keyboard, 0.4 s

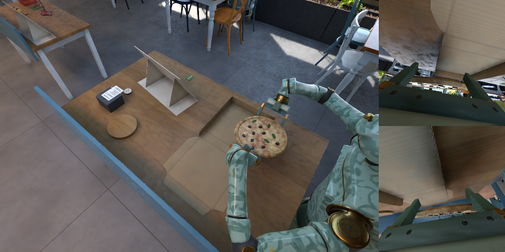R 408 801 613, -42 72 -56, 79 -2 -62, 110. L 272 798 443, 43 72 54, -78 0 62, 110. Base. Camera 924, 0 80 60, 100 0 0

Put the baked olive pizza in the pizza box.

R> f1 L> d1 s1 x1
